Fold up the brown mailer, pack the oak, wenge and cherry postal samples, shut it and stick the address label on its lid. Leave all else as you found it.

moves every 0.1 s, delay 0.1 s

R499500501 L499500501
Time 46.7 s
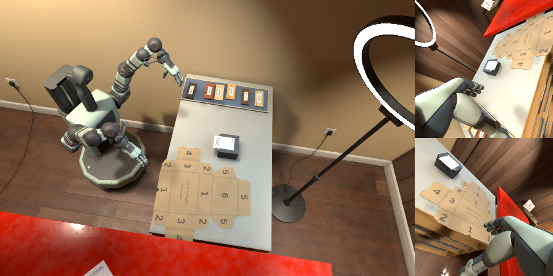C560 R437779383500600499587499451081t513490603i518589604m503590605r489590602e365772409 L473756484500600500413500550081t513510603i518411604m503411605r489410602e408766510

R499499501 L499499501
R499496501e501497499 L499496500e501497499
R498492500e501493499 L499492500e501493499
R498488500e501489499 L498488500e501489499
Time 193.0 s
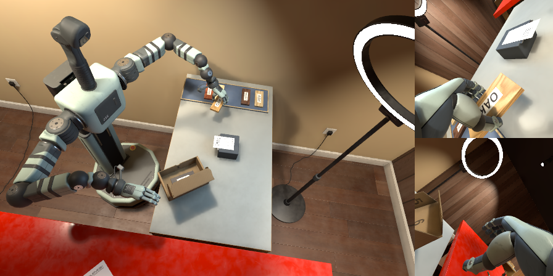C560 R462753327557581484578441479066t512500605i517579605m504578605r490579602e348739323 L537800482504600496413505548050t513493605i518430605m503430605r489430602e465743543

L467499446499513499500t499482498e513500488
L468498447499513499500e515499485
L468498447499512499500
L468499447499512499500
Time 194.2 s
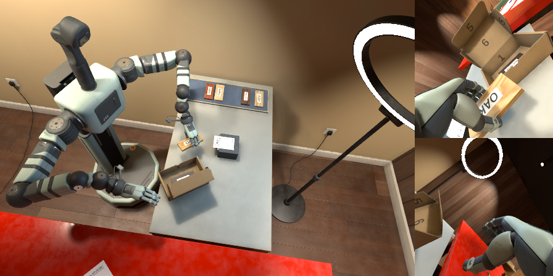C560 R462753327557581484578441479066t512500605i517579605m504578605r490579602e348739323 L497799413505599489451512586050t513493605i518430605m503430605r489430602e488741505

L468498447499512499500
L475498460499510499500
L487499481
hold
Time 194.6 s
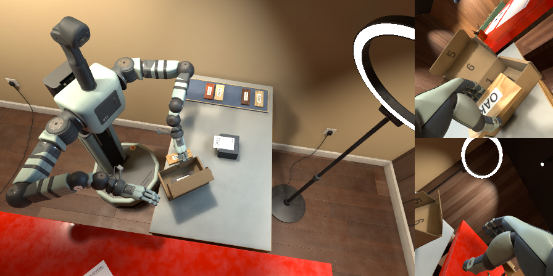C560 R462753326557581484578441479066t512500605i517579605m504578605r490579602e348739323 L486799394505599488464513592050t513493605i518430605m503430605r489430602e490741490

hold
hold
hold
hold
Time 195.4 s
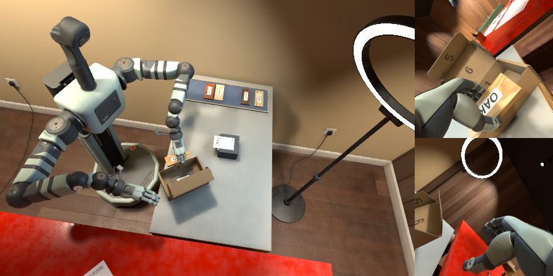C560 R462753326557581484578441479066t512500605i517579605m504578605r490579602e348739323 L485799393505599487465514593050t513493605i518430605m503430605r489430602e490741489

hold
L508505480503499501500
L516512460505497502500
L516520456506497503500
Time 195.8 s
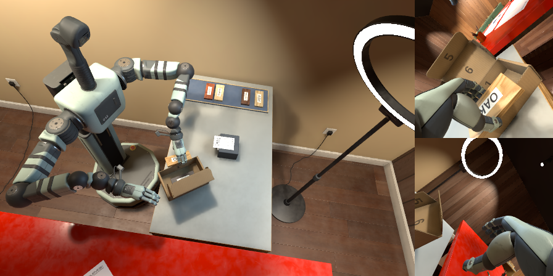C560 R462753327557581484578441479066t512500605i517579605m504578605r490579602e348739323 L487801388504599490464511593050t513493605i518430605m503430605r489430602e489741479

L513527466506498502500e491513457
L509535479505499502500e491521467
L505538490504500501500
L502531497
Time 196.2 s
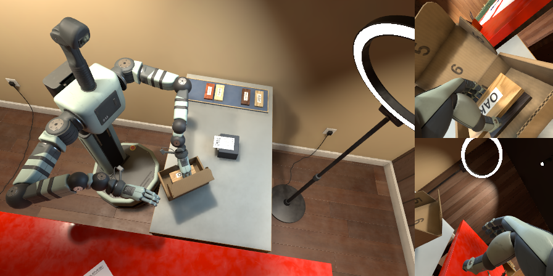C560 R462753326557581484578441479066t512500605i517579605m504578605r490579602e348739323 L492812375501600498461502592050t513493605i518430605m503430605r489430602e487746467

L501519500500500500500t500487499i499508500m500504500r501502500
L500508501t500495500i500503500m500501500r500501500
Lt500501500i501500500m500499500r500499500
Li500499500
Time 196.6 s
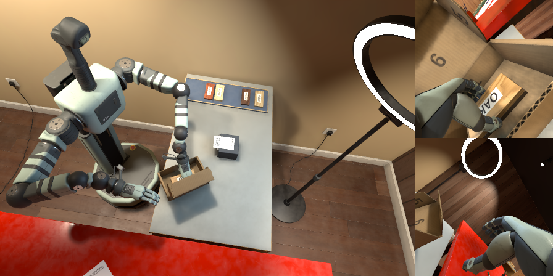C560 R462753327557581484578441479066t512500605i517579605m504578605r490579602e348739323 L493821374500600500461500592051t513493605i517430606m503429606r490430602e485751464

Li500499500m500499500r500499500
Lt500501500i500499500m500499500r500498500
Lt500503500i500497500m500497500r500497500
Lt500507500i500493500m500493500r500493500
Lt500505500r500493500
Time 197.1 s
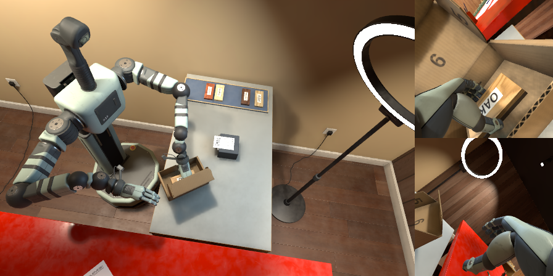C560 R462753326557581484578441479066t512500605i517579605m504578605r490579602e348739323 L493821374500600500461500592060t513498605i518425606m503425606r489425602e485751464

hold
hold
hold
L499483502
L498466504499500500500
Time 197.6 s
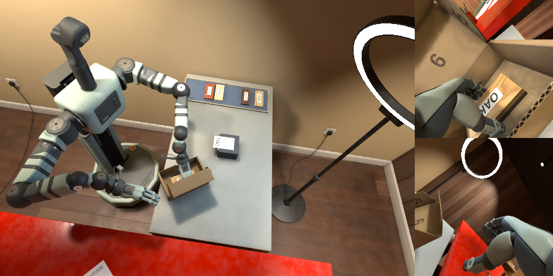C560 R462753326557581484578441479066t512500605i517579605m504578605r490579602e348739323 L493821374500600500461500592067t513501605i518422606m503421605r489420602e485751464

L496454509498500499500
L494454517496500498500e507481521
L490460530494501497500
L487472544493502497500t500502500i500497500m500497500r500498500
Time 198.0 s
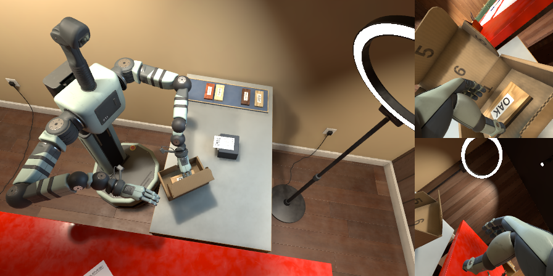C560 R462753326557581484578441479066t512500605i517579605m504578605r490579602e348739323 L491803379502600495461505592067t513501605i518421606m503421605r489420602e488741474

L491482552494500498500t500503500i500496500m500496500r500497500
L499488555496497499500
L508494556498493500500e496503555
L515498556499491500500
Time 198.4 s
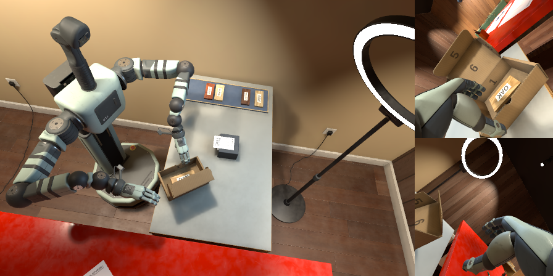C560 R462753327557581484578441479066t512500605i517579605m504578605r490579602e348739323 L489795400506599488460514591073t513504605i518417605m503418606r489418602e489739498

L518500556500490501500
L519500556501490501500
L519500556501490500500
L518500556501490500500
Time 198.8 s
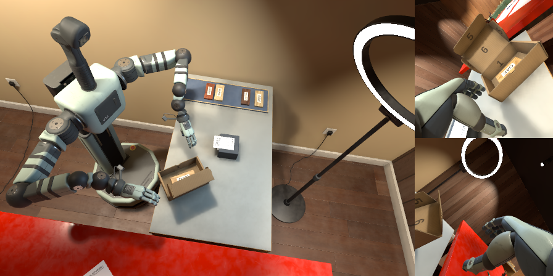C560 R462753327557581484578441479066t512500605i517579605m504578605r490579602e348739323 L498795424507599489447513584074t513504605i518417605m503417605r489417602e482740521

L518500555500490501500
L519499555500489500500
L519499555500489500500
L517500552501490500500
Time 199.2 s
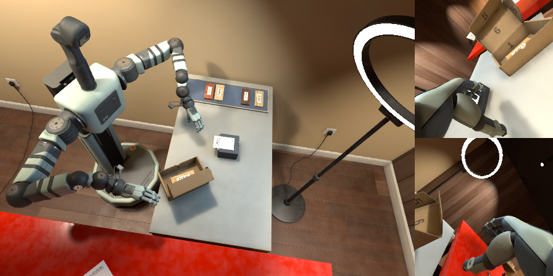C560 R462753327557581484578441479066t512500605i517579605m504578605r490579602e348739323 L506795447508599490434513574074t513504605i518417605m503417605r489417602e469742539

L511500533
L503499512500498500500
L500499500
hold
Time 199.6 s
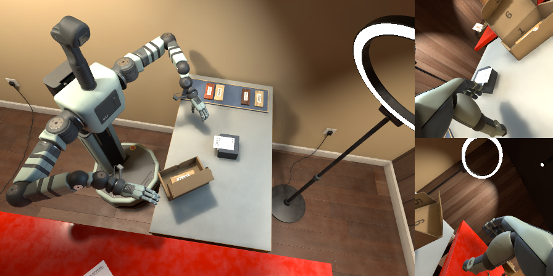C560 R462753327557581484578441479066t512500605i517579605m504578605r490579602e348739323 L510795459509599491429513569074t513504605i518417605m503417605r489417602e464742544

hold
hold
L498499501
hold
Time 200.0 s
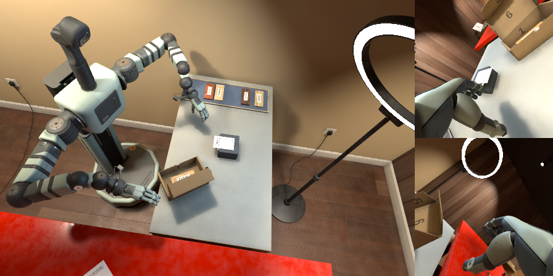C560 R462753327557581484578441479066t512500605i517579605m504578605r490579602e348739323 L510795459509599491429513569074t513504605i518417605m503417605r489417602e464742544

hold
hold
B500496500
B499485500
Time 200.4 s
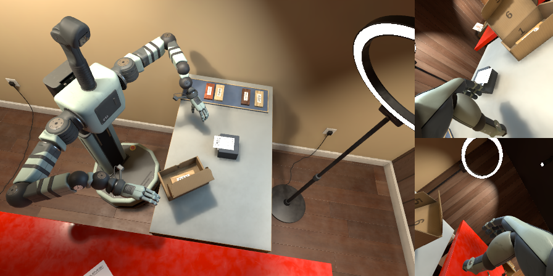C560 R462753327557581484578441479066t512500605i517579605m504578605r490579602e348739323 L510795458509599491429513569074t513504605i518417605m503417605r489417602e464742544

L498499499 B499470499
B498456499
B497448498
B497446498
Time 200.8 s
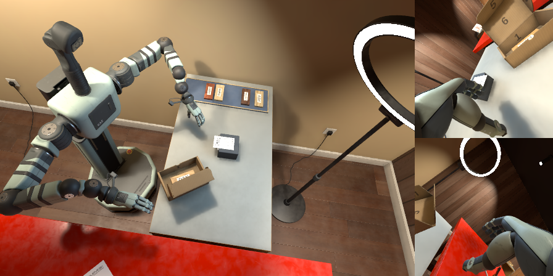C560 R455753315557581484578441479066t512500605i517579605m504578605r490579602e341739314 L503796447509599491429513569074t513504605i518417605m503417605r489417602e458742535

B498451498
B498461499
B499474500
hold
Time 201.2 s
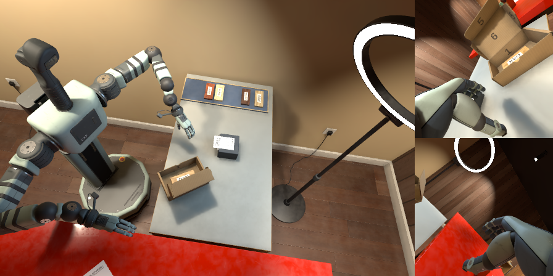C560 R442753296557581484578441478066t512500605i517579605m504578605r490579602e329739294 L491795428509599491430513570074t513504605i518417605m503417605r489417602e446742515

hold
hold
hold
hold
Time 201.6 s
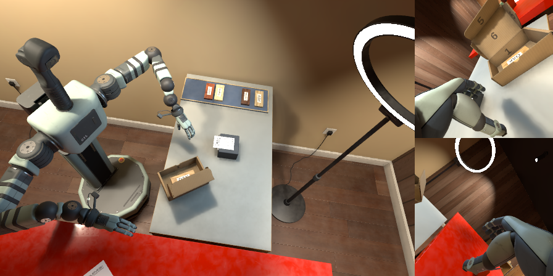C560 R444753298557581484578441479066t512500605i517579605m504578605r490579602e329739294 L492796430508599491429513570074t513504605i518417605m503417605r489417602e446743515

hold
hold
hold
hold
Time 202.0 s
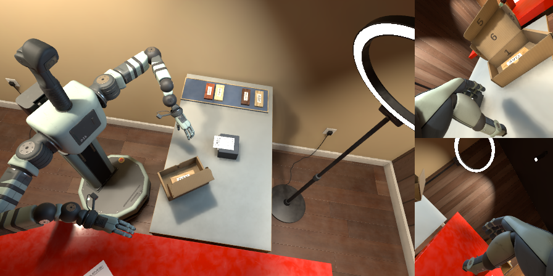C560 R443753297557581484578441478066t512500605i517579605m504578605r490579602e329739294 L491795428509599491430513570074t513504605i518417605m503417605r489417602e446742515

L508501525500496500500
L516501548500491500500
L520501560500489500500
L520501560500489500500
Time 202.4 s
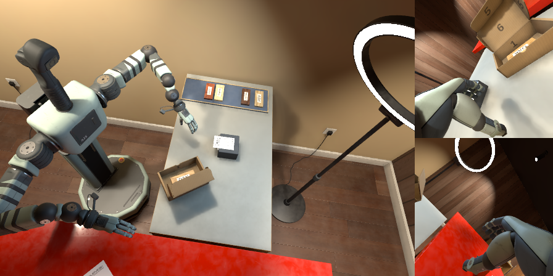C560 R443753297557581484578441479066t512500605i517579605m504578605r490579602e329739294 L497796445509599492423513562074t513504605i518417605m503417605r489417602e436744522

L521502558500489500500
L521502558501489500500
L521502558501489501500
L521501558500489500500
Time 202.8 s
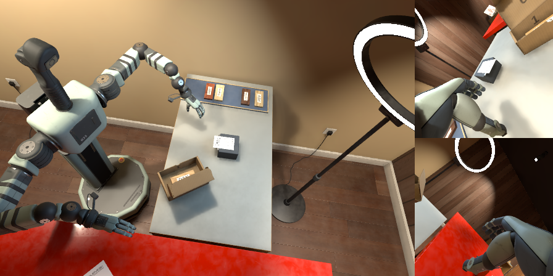C560 R443753297557581484578441479066t512500605i517579605m504578605r490579602e329739294 L505797466510599494415512551074t513504605i518417605m503417605r489417602e428746526

L520501559500489500500
L520502559501489500500
L520501557501489500500
L521502558501489500500
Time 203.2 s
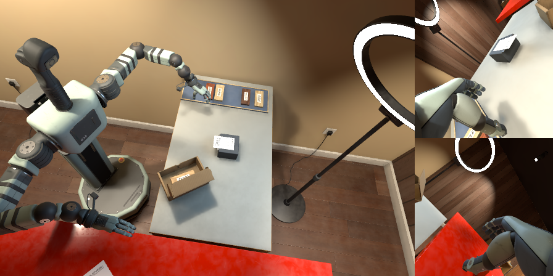C560 R443753297557581484578441479066t512500605i517579605m504578605r490579602e329739294 L516798494510599496407511535074t513504605i518417605m503417605r489417602e424747528

L521501558501489500500
L520501558501489500500
L520501558500489500500
L518501555500489500500
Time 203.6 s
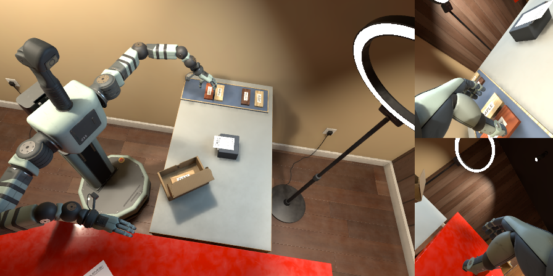C560 R443753297557581484578441479066t512500605i517579605m504578605r490579602e329739294 L525799519510599497402510520074t513504605i518417605m503417605r489417602e429746526

L511500534501493500500
L503499513
hold
hold
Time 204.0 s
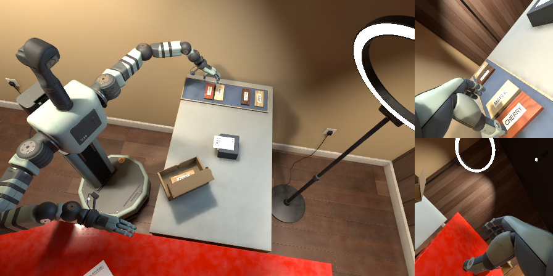C560 R443753297557581484578441479066t512500605i517579605m504578605r490579602e329739294 L528799528510599498401510514074t513504605i518417605m503417605r489417602e433745524

hold
hold
L500499499
hold
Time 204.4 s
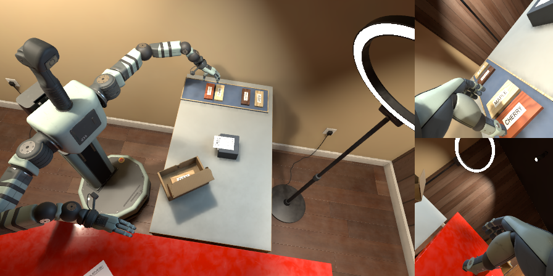C560 R443753298557581484578441479066t512500605i517579605m504578605r490579602e329739294 L528799528510599499401510514074t513504605i518417605m503417605r489417602e433745524

L499499499
L499499499
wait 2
L498514501500500503500t500497500i500503500m500503500r500503500
L497528502501500506500t500495500i500504500m500504500r500504500
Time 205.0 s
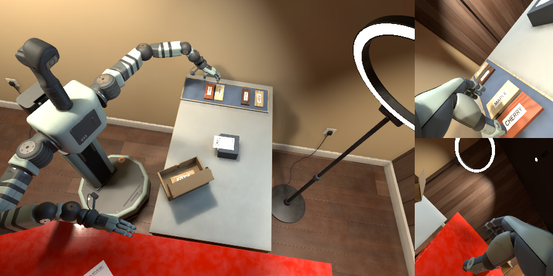C560 R443753297557581484578441479066t512500605i517579605m504578605r490579602e329739294 L529800528510599498401510514074t513504605i518418606m503417605r489418602e433745524

L498533502501500507500i500504500m500504500r500504500
L498531501501500506500i500501500m500501500
L498529501t500492501i500504501m500503500
L497524501t500499500i499500500m500500499
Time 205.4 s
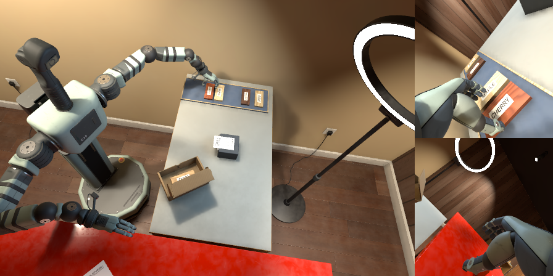C560 R443753297557581484578441479066t512500605i517579605m504578605r490579602e329739294 L528815529500600500401500514063t513497605i518422606m503422605r489422602e439746520

L497513500500500500500t500494500i500503500m500502500
Lt500490500i500506500m500503500
L499499499t500503499i500499499m500501500
Lm500499500
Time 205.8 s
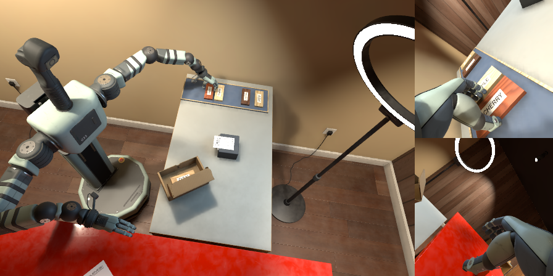C560 R443753298557581484578441479066t512500605i517579605m504578605r490579602e329739294 L527819529500600500401500514053t513491605i518427606m503424605r489422602e440746520

hold
Lt500502500i501500500m500501500r500502500
L498501500t500504500i500498500m500497500r500498500
L497503500
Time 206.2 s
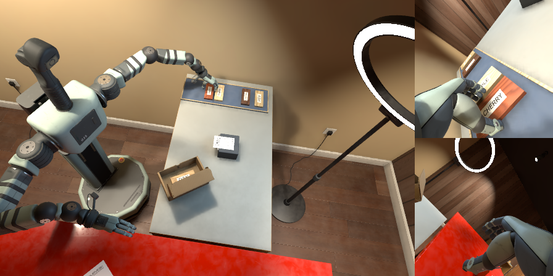C560 R443753297557581484578441479066t512500605i517579605m504578605r490579602e329739294 L528819529500600500401500514063t513498604i518423605m503423605r489422602e440746519

hold
L498500500i500499500
hold
hold
L498501499
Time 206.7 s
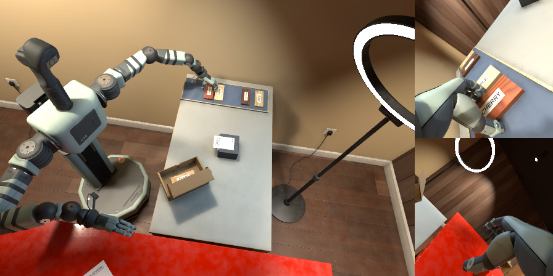C560 R443753297557581484578441479066t512500605i517579605m504578605r490579602e329739294 L527820529500600500401500514067t513501604i518421605m503420605r489420602e439746520

L497503500
L496503500
L495502500
L494502500
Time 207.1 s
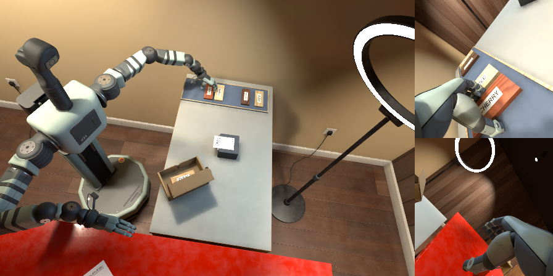C560 R443753297557581484578441479066t512500605i517579605m504578605r490579602e329739294 L526822529500600500401500514068t513501604i518421605m503420605r489420602e439747520

L494503501
L496503500
L497503500
hold
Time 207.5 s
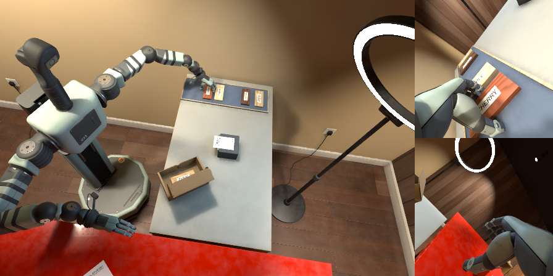C560 R443753298557581484578441479066t512500605i517579605m504578605r490579602e329739294 L525823529500600500401500514068t513501604i518420605m503420605r489420602e438747521

hold
hold
L501499499t500495500i500505500m500504500r500503500
L503499499t500492500i500508500m500507500r500506500
Lt500489500i500511500m500510500r500509500
